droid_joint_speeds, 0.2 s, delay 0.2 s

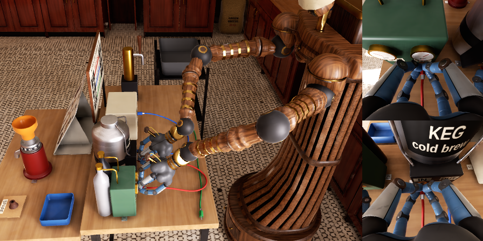R joints -4 90 -117 76 46 -67 -120, 842 174 72, 72 -5 -69, -53 -68 -50, 7, tips 0 -11 172, 9 1 170, 5 16 175, -17 -6 174. L joints 48 103 -131 103 23 -35 -119, 844 356 73, 73 1 -68, 49 -70 52, 7, tips 0 10 173, 9 -2 173, 4 -17 176, -16 6 176. Torso joints 291. Base. Camera 813 1415 1216, -10 -80 -59, -99 10 4

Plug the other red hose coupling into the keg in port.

[0.01, 0.01, 0.00, 0.04, -0.01, -0.02, 0.02, 0.96, 0.000, -0.064, 0.036, 0.081, -0.002, 0.051, 0.001, 0.089, 0.059, -0.084, -0.002, 0.055, 0.01, 0.00, 0.00, 0.01, -0.01, -0.01, 0.00, 0.97, 0.000, 0.073, 0.041, 0.103, -0.002, 0.062, 0.005, -0.099, 0.063, -0.104, 0.003, 0.065, 0.000, 0.000, 0.000, 0.00]
